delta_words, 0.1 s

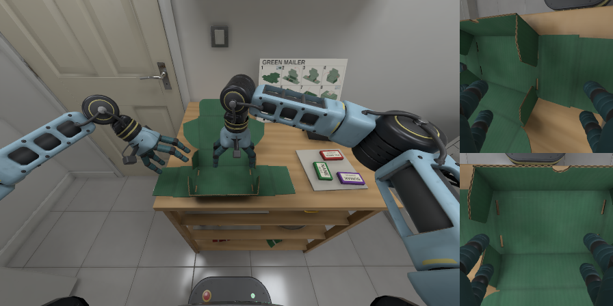R 13 383 326, -3 100 0, -100 -3 -2, 98, tips 19 -57 132, 19 57 132, -19 58 132, -19 -57 132. L -188 389 326, 53 85 1, -85 53 -1, 99, tips 19 57 132, 19 -58 132, -19 -58 132, -19 58 132. Base. Head 0 47. Camera 502, 0 73 68, 100 0 0

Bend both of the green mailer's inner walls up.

R right 52 down 2 cw 1 tipleft 9 close 16t500510499i500490499m500489499r500510499 L left 25 down 16 near 3 tipleft 7 close 17t500490499i500511499m500510499r500489499 E501500
